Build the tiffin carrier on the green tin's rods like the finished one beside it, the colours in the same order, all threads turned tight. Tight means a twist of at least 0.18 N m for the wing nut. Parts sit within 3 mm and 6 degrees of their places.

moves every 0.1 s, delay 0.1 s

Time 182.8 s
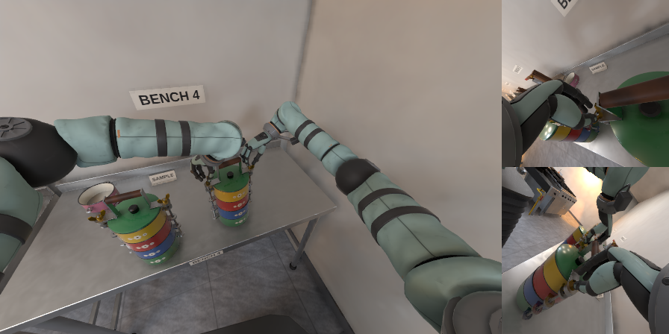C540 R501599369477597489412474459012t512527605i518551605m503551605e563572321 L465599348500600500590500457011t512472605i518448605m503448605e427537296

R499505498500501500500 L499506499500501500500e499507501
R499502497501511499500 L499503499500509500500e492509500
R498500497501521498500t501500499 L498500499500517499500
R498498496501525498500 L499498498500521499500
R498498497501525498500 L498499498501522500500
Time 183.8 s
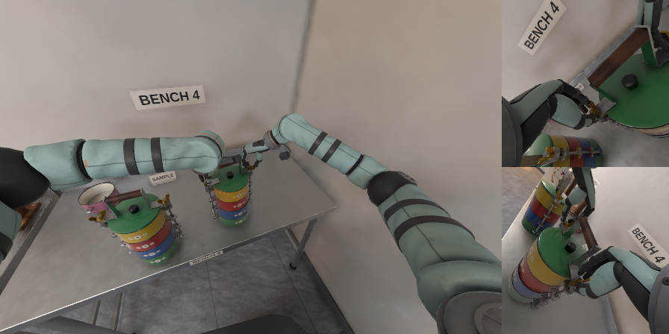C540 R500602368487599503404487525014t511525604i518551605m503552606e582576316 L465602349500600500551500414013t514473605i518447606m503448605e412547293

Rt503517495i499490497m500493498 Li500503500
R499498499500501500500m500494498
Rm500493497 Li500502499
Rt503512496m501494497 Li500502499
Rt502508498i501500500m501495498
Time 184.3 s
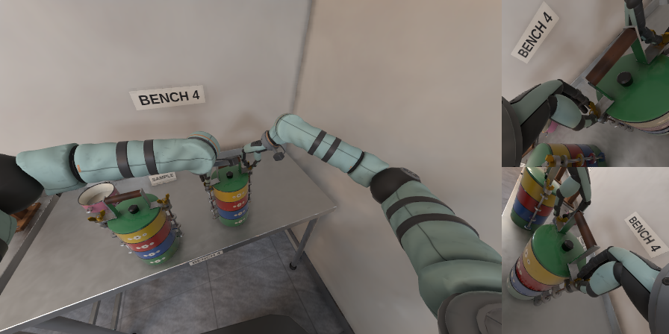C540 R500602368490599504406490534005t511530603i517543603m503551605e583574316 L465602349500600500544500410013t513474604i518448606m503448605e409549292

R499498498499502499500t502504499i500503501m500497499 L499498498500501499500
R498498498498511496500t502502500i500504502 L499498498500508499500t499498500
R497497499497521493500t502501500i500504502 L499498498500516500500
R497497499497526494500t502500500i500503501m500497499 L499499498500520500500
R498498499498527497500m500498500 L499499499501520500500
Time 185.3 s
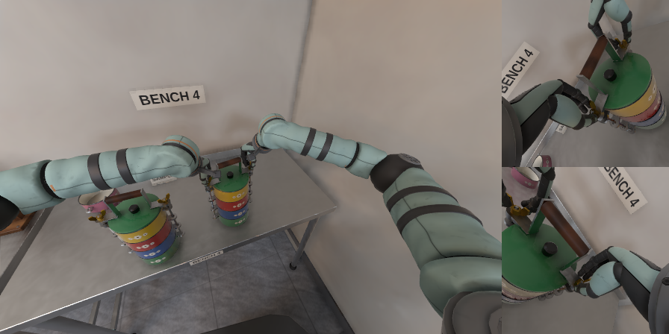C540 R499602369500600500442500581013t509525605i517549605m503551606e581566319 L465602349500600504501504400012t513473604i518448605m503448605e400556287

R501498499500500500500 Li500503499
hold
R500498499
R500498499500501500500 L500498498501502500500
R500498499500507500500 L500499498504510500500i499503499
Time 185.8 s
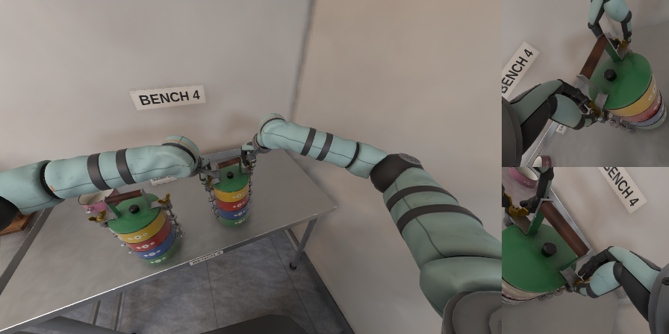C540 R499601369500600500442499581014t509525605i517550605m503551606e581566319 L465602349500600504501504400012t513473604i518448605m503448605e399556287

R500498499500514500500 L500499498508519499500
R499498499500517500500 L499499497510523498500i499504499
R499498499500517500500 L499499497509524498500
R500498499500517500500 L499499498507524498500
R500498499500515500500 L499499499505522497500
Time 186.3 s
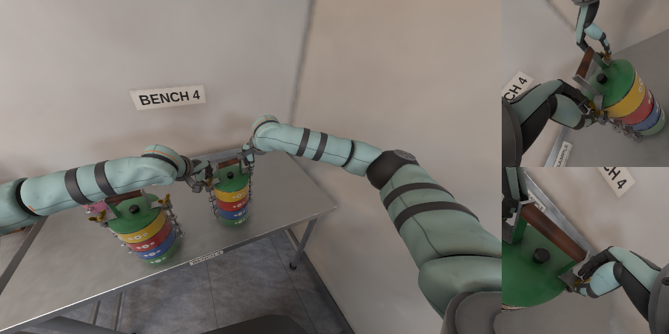C540 R499601369500600500465500594014t509524605i517550605m503551606e578565320 L465602349506598517465518408012t513473604i517448605m503448605e392561281

R500498499500509500500 L500498499503513498500
L500498499501505499500
R500498499500501500500 Lt498499500
L501499498500500500500i501505499
hold
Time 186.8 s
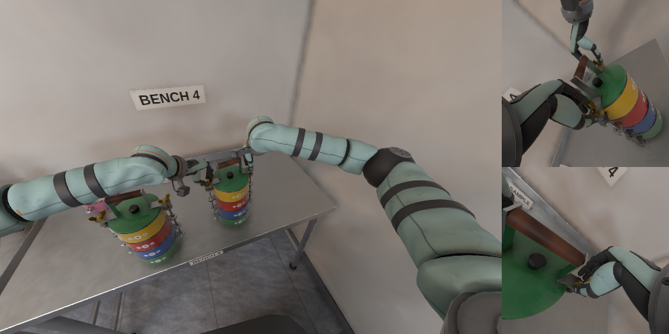C540 R499601369500600500476499597014t508524605i517550605m503551606e576563321 L465602349511598518451522416012t513473605i517448605m503448605e388563278

hold
hold
R500498499500505500500 L500499498501507500500
R500498499500509500500 L500499499501515499500t499499499
R500498499500511500500 L499499499501517499500i499505498
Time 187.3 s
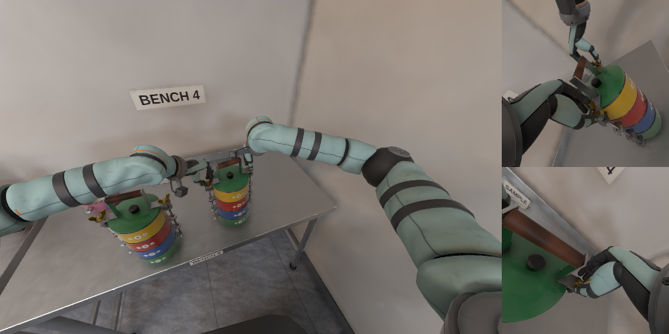C540 R499601369500600500478500598014t508524605i517550605m504551606e575563321 L465602349512598519447522418012t512473605i518448606m503448605e388563277

R500499499500511500500 L499498499502517499500
R500499499500511499500 L500498499502517499500
R500498499500511499500 L500498499501516499500
R500498499500511500500 L500498499501516499500
R500498499500510500500 L500498499501516499500
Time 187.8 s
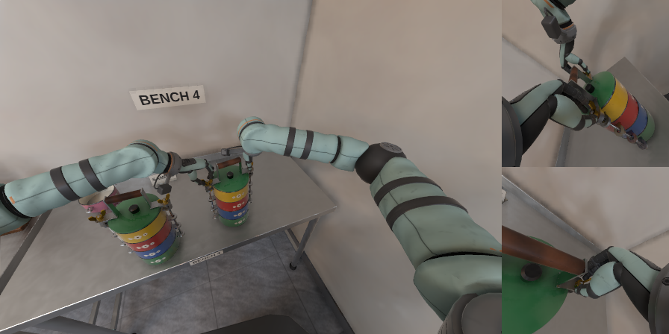C540 R499601369500600500500500600015t507524605i517550605m504551606e571561322 L465602349520597515423525441013t514474604i517448605m503448605e387563277

R500498499500507500500 L500498499500511500500
L500498498500504500500t497497500
L501498498i501506499
Lt496496500
R500498499500501500500 L500499498500501500500t496496499
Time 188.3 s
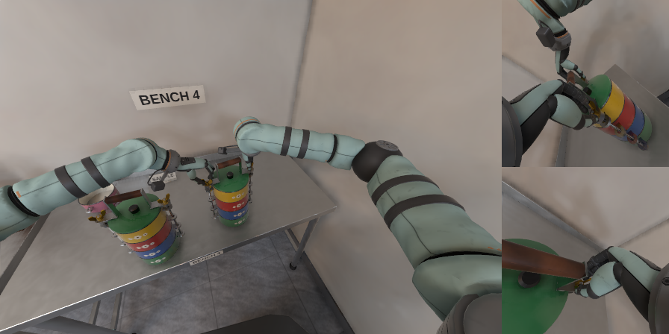C540 R499601369500600500508500600015t507523605i517550605m504551606e569561322 L465602349522597513417525451013t514474605i517448606m503448605e389566278

R500498499500505500500 L500499499500507500500
R500498499500509500500 L501499499500514500500t496496498i500506498
R500499500500511500500 L501499499500517500500
R501499500500511500500t506505499i500501500m500500499 L501499499501518500500
R500498499500511500500 L500499499501518500500
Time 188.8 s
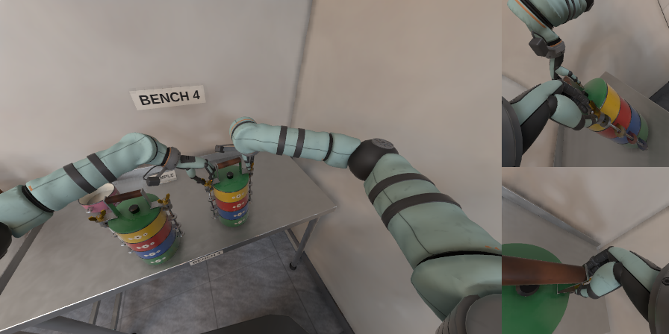C540 R499602370500600500520500598015t506523605i517550605m504551606e567560323 L465602349524597508409525468013t514474605i518448606m503448605e392569280

R500498499500510500500 L500498499500516500500t495495499i500506498
R501498499500507500500t507506499i500499500m500499499 L501498499500510500500
Rt508510498i500496499m500497499 Li500506497
R500498499t508515497i500494498m500496499 Lt494494498
Rt508519495i500492497m500495498 Li501506497
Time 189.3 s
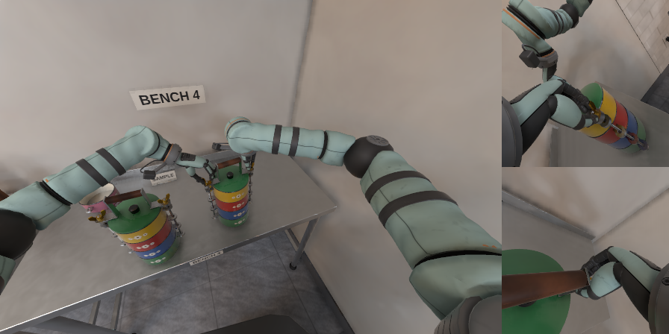C540 R499602369500600500531500595014t506524604i517549604m504552605e564558323 L465602349525597503404525486013t514474605i517448605m503448605e397571283

Lt494494498
Rt508515496i500498499 Lt493494498
Rt507511497i500502501m499495498 Lt493494498
Rt507509498i500504502m499496499 Li500507498
R501498499500501500500t507506499i500505502m499497499 L500498498500502500500
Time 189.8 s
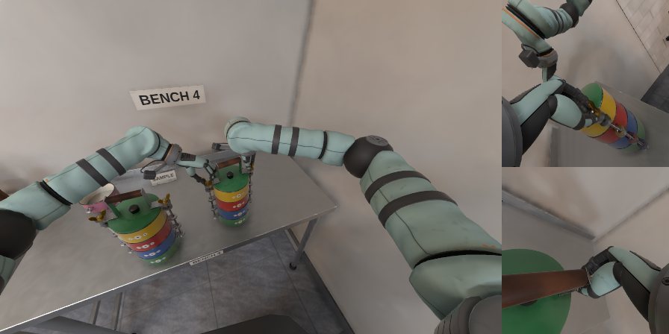C540 R499602370500600500531500595009t506527604i517544602m504553605e564558323 L465602350525597503404525486013t514474605i518447605m503448605e397571284

R501498499500505500500t507505499 L500498498500507500500t492493498
R501498500500508500500t507504500i500502501m499496499 L501498499500512499500i500508498
R501498500500510500500t507504500i500503501m499498499 L501498499500514499500
R501498499500510500500t507504500 L501498499501515500500i500509498
R500498499500510500500t507504500i500501501m500497500 L501498499501515500500
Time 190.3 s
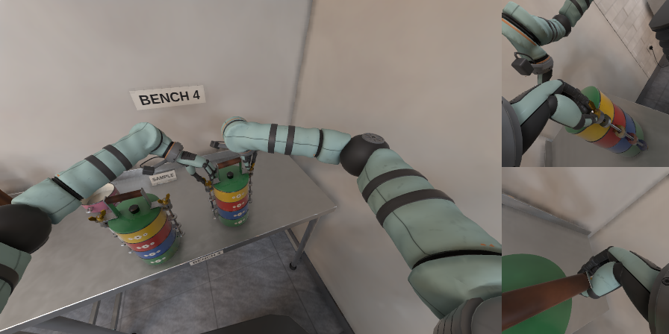C540 R500602370500600500542500591014t506524604i517549605m503552605e561557323 L465602350526597499403526502013t514473605i517447605m503448605e401571286

R500498499500510500500i500501501m500499500 L502498499500514500500t491493497e522502511
Ri500501500 L502498498500509500500
R500498499500502500500i500499500m500497499 L501499498
Li501508497
Lt491491497
R500498499500501500500t507504500
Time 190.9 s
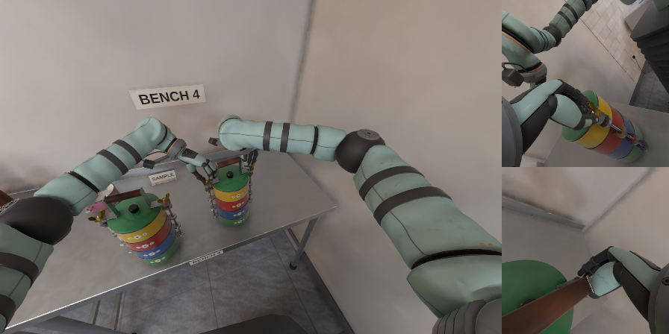C540 R500601370500600500551500586014t506524604i517549605m504552606e558555323 L465602350525597495405526517014t514475605i517448606m503448605e408571290

R500498499500506500500 Lt490490496
R500498499500511500500i500502500m500500499
R500499499500513500500
R500498499500513500500
R500498499500509500500 Lt489489496
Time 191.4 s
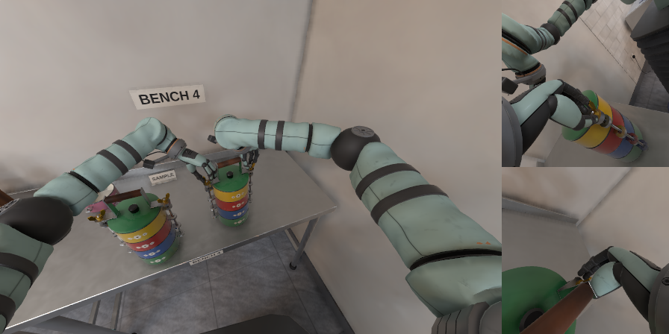C540 R500601370500600500562500578015t504524604i517550605m504553605e555553323 L465602350525597495405526517014t514474605i518448605m503448605e408570290

hold
hold
R500498499500507499500 Lt489488496
R500498499500513499500
R500498499500510500500
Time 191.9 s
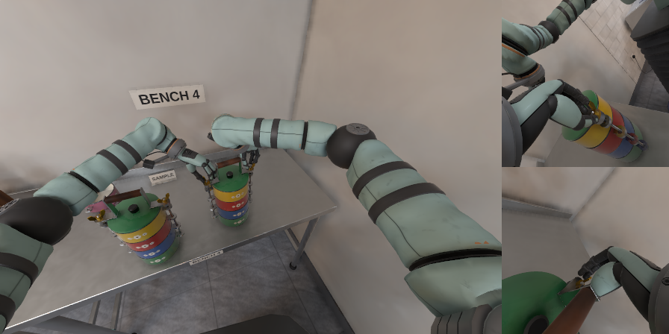C540 R500601370500600500572500569016t504524604i517551605m504553605e552551323 L465602350525597495405526517014t514475605i518448605m503448605e408570290

Lt489487495
Lt488487495i501509497
Li501509497
hold
R499498499500502499500 Lt488487494
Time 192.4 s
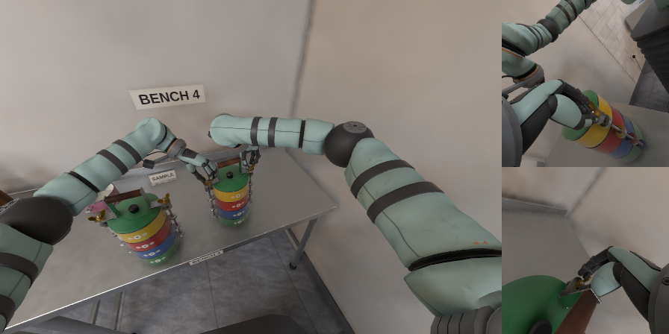C540 R500601370499600500576500565016t504524604i517551605m504553605e550550323 L465602350525597495405526516013t514474605i518448605m503448605e408570290

R499498499500508499500 Lt488486494
R500498499500513499500e483491497
R500498499500509500500
R499498499500504500500
hold
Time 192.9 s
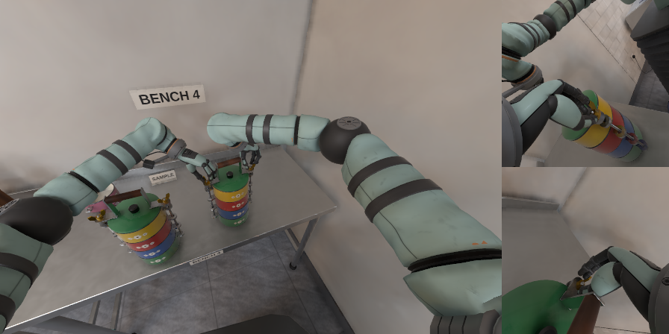C540 R500601370500600500583500556016t502524604i517551605m504553605e547548322 L465602350525597495405526516013t512474605i518448605m503448605e408570290

Lt489485494
R500498498500499499500 Lt489488494i500506497m500497500
R499499498500489499500t510503500i500501500m499499500 L501498498500500500500t489489495i500505498
R499499498500478499500t510501500i500503500m499500500 L501498498500497500500t489490495i500504498m500497500e500506498
R499498497500473500500t509499500i500504500m499502500 L502498498501496500500i500504498e499509497
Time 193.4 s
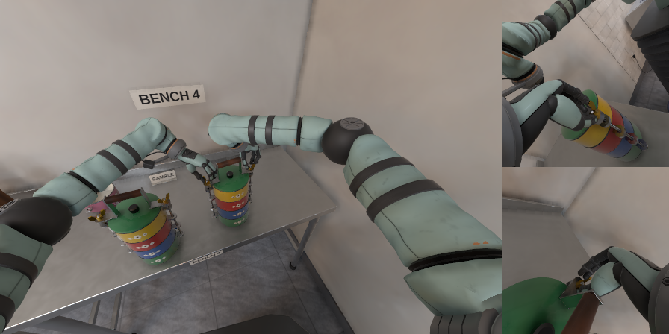C540 R500601370500600500576500565015t504524604i517551605m504553605e549548323 L465602349525597495404525515014t512474604i518448605m503446605e408571290

R499498497500474500500t508500500i500502500m500501500 L502498498501496500500t490493496i500502498m500498500e499507498
R498498498501484499500t508497500i500504500m500504500 Lt490494496i500500498m500498500e501504500
R498498498501494499500t508497500 L501498499500500499500t491495497i500499499m500498500
Lt492496497i500499500m500498500
Rt508497500 Lt493496498i500498501m500498500
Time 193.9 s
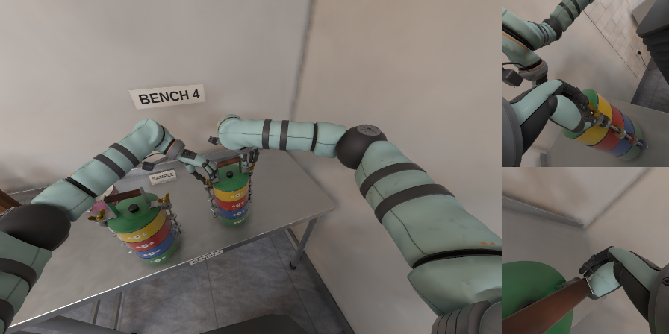C540 R500601370500600500554500584022t510522604i517557605m504557605e557552323 L465602349525597497404525510017t510475603i518447604m503444605e406573289

R499499498500500500500 Lt494496498i500498501m500498500
R499499499500498500500 L501498499500499500500i500498501m500499500
R500498499500490500500 L500498498500490500500t496495499i500498501
R501497499501483500500 L498497497500483500500t497496499m500501500
R500496499501488499500 L498495497501488499500t499497500
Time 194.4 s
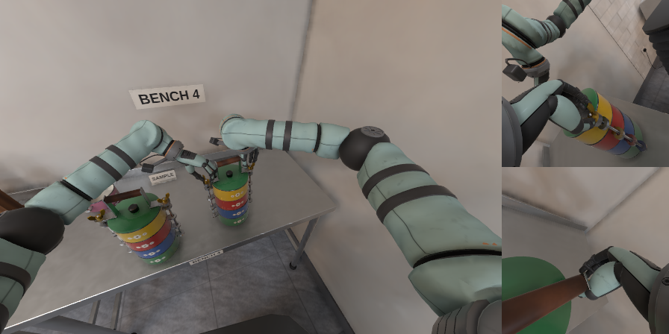C540 R500601370500600499548501588024t515520604i517557605m504557605e559553323 L465601349525597498403525504020t507476603i518444605m503442605e404574287

R501493499500496499500 L500493498t501499500
R500489499t500502500 L500489499500499500500t503501501
R500486499 L500486500t504502501
R501486499t498503500 L501486499t505504501
R501489499t497502500 L501489498t504504501
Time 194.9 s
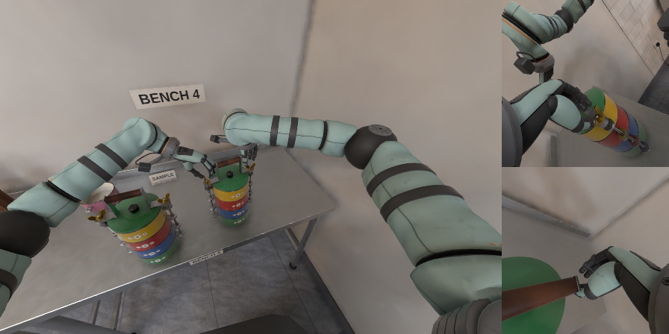C540 R500597370500600500538500592025t517520605i517557605m504557605e562552323 L465597349526597502404526494019t508475603i518443605m503443605e400573285

R501493498t497501500 L500493498t503503501
hold
hold
Rt499500500
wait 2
R501498499 L501498499
L502498499
